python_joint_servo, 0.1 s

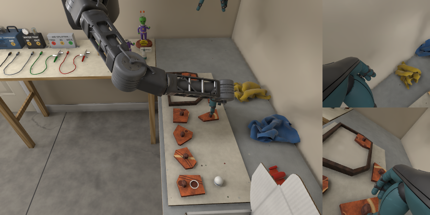R joints 53 51 -69 68 110 -62 -80, 561 -319 77, 0 0 -100, 17 98 0, 37, tips 15 20 124, 24 73 126, 6 72 125, -10 40 66. L joints 89 23 -74 105 57 -97 75, 532 3 412, 0 0 -100, -100 0 0, 96, tips 15 12 123, 21 -106 124, 4 -106 125, -13 -107 122. Torso joints 595. Base. Camera 362 -1014 762, -4 71 -71, 100 6 0
right.servo_j([0.925, 0.891, -1.206, 1.182, 1.925, -1.082, -1.393])
right.gripper.move(0.037)
right.move_thumb(0.015, 0.020, 0.124)
right.move_index(0.024, 0.073, 0.126)
right.move_middle(0.006, 0.072, 0.125)
right.move_ring(-0.010, 0.040, 0.066)
left.servo_j([1.559, 0.405, -1.296, 1.828, 0.986, -1.699, 1.301])
left.gripper.move(0.096)
left.move_thumb(0.015, 0.012, 0.123)
left.move_index(0.021, -0.106, 0.124)
left.move_middle(0.004, -0.106, 0.125)
left.move_ring(-0.013, -0.107, 0.122)
torso.move(0.595)
base.move(0.000, 0.000, 0.000)

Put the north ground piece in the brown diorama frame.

right.servo_j([0.904, 0.869, -1.204, 1.149, 1.924, -1.069, -1.420])
right.gripper.move(0.035)
right.move_thumb(0.015, 0.023, 0.124)
right.move_index(0.024, 0.071, 0.125)
right.move_middle(0.006, 0.071, 0.125)
